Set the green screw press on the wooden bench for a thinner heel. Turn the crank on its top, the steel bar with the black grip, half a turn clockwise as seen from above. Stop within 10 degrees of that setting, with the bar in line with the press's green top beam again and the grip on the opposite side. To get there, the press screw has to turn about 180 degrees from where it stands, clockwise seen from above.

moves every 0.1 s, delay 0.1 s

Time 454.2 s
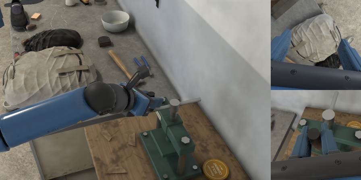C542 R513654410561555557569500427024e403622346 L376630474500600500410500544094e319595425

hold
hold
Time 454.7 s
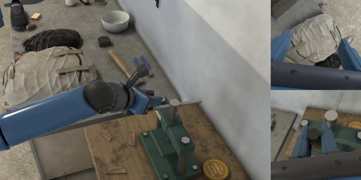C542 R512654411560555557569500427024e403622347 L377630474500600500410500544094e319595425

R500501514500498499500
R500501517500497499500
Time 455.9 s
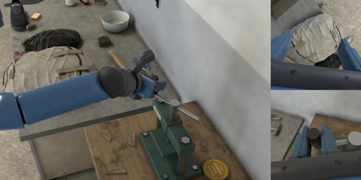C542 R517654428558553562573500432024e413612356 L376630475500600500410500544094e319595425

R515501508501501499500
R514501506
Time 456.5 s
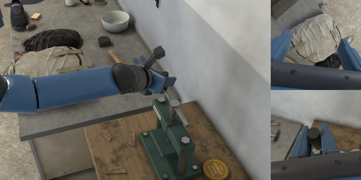C542 R524654433559551562572500431024e422602361 L376630475500600500410500544094e319595425

R501501499500500500500
R501501499 L501500500
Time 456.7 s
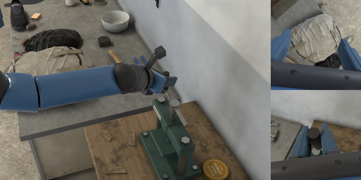C542 R525654433560551562572500431024e422601361 L376630475500600500410500544094e319595425

R501501499500500500517
hold
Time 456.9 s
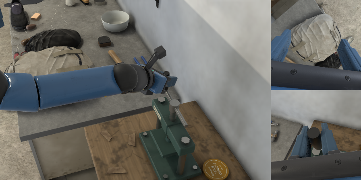C542 R525654433560551562572500431024e422601361 L376630475500600500410500544094e319595425

hold
hold
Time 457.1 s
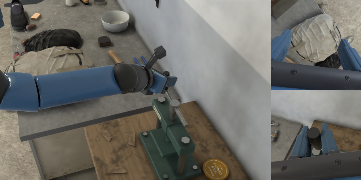C542 R525654433560551562572500431024e422601361 L376630475500600500410500544094e319595425

hold
hold
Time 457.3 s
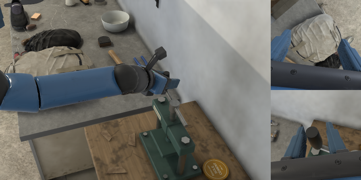C542 R525655433560551562572500431041e422601361 L377630475500600500410500544094e319595425

R498498500500500500535
R494493495 L499499500
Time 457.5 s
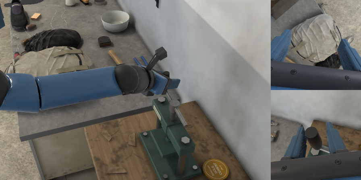C542 R525654433559551562572500431048e422601361 L377630475500600500410500544094e319595425

R489488489500500500528
R483483482
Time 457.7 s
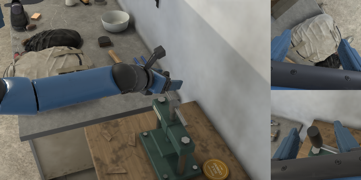C542 R524653431559552562572500431077e420604360 L377630475500600500410500544094e319595425

R479479477500500500507
R476476474
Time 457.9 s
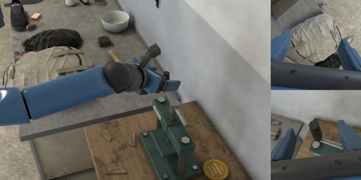C542 R519649427559552562572500431089e415610356 L377630475500600500410500544094e319595425

R475474474501500499504
R478478478 L499500500
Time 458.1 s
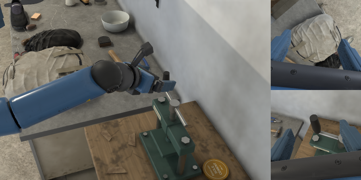C542 R514643421560551562572500431094e408617352 L377630475500600500410500544094e319595425

R484484484
R491491491
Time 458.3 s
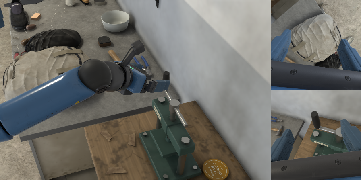C542 R509639417560551562572500430094e403621348 L377630474500600500410500544094e319595425

R497497497
hold
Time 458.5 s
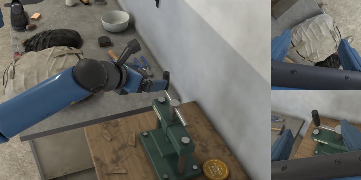C542 R508637415560551562572500430094e401623347 L376630475500600500410500544094e319595425

hold
hold
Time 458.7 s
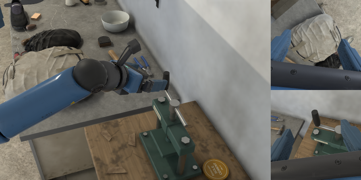C542 R508637415560551562572500431094e401623347 L377630475500600500410500544094e319595425

hold
hold
hold
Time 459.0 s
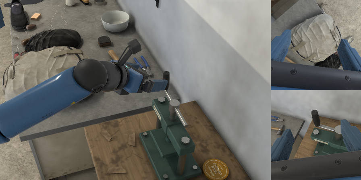C542 R508637415560551562572500431094e401623347 L377630475500600500410500544094e319595425

hold
hold
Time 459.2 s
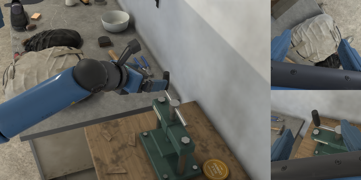C542 R508637415560551562572500431094e401623347 L377630475500600500410500544094e319595425

hold
hold
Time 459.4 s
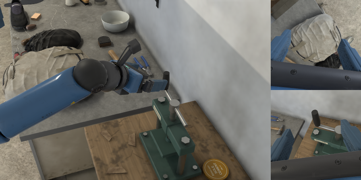C542 R508637415560551562572500431094e401623347 L377630475500600500410500544094e319595425

hold
hold
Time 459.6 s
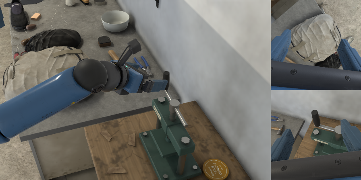C542 R508637415560551562572500431094e401623347 L377630475500600500410500544094e319595425

hold
hold
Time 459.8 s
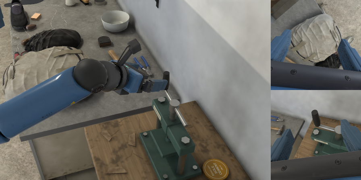C542 R508637415560551562572500431094e401623347 L377630475500600500410500544094e319595425

done
